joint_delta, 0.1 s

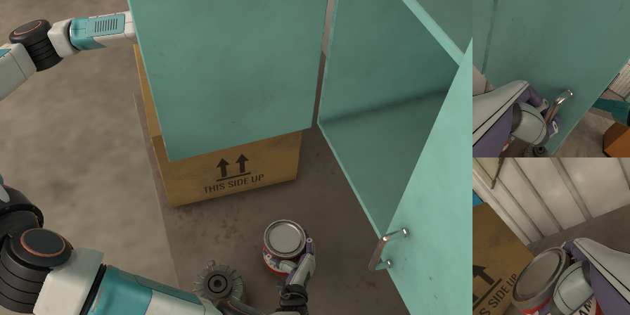R joints 48 51 -113 57 -117 -54 -83, 505 -307 91, 28 92 -26, 96 -29 1, 93, tips 15 -9 122, 21 108 116, 4 105 123, -13 106 119, -28 100 99. L joints 78 27 -68 92 136 -65 14, 390 -95 525, -81 -38 -44, -42 91 -1, 0, tips 14 -45 121, 22 -49 119, 3 -47 121, -13 -52 120, -28 -50 106. Torso joints 649. Camera 32 -644 1231, 42 44 -80, 69 -72 -4

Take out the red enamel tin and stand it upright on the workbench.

R495494497488499498507492t501538499i499482504m501482502r501487503 L503494498489500495500500t510463476i497520489m501507496r502508496l500499500
